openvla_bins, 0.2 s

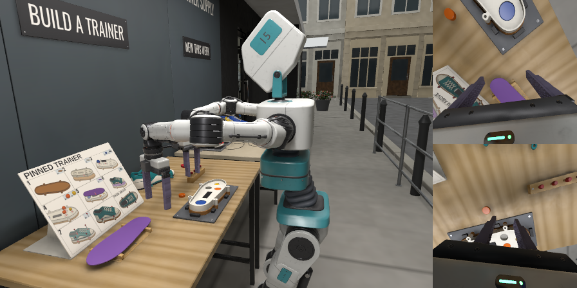R -110 130 1338, 4 97 23, 66 -20 73, 51. L -214 206 1053, 4 97 23, 67 15 -73, 120. Base. Camera 526, -3 -97 -23

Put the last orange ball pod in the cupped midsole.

106 149 109 128 128 128 101 107 139 101 127 101 123 238 128 128 128
